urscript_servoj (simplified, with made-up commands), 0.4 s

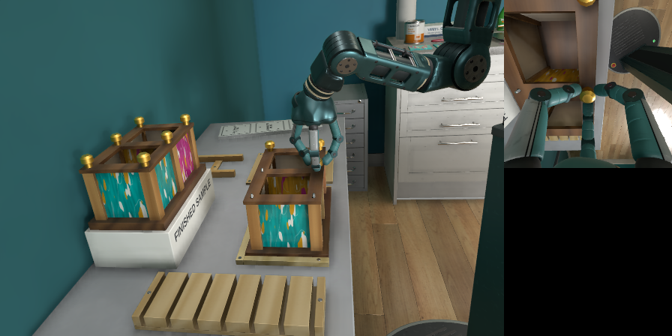R joints -84 1 110 -33 -87 -128, 176 328 157, 0 -1 -100, -89 -45 0, 23, tips 0 -21 151, 17 10 150, -17 10 151. Torso joints 833. Base. Camera -560 735 525, 86 -30 -40, -37 -92 -11
servoj([-1.4596, 0.0234, 1.9138, -0.5698, -1.5241, -2.2423])
rq_move(215)
set_thumb([0.000, -0.021, 0.151])
set_index([0.017, 0.010, 0.150])
set_middle([-0.017, 0.010, 0.151])
set_torso([0.833])
set_base([0.000, 0.000, 0.0000])

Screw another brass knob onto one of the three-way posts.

servoj([-1.4069, -0.0242, 1.9671, -0.3951, -1.3634, -2.5543])
rq_move(248)
set_thumb([0.000, -0.001, 0.140])
set_index([-0.008, -0.004, 0.135])
set_middle([0.010, -0.006, 0.133])
set_base([0.000, 0.000, 0.0003])
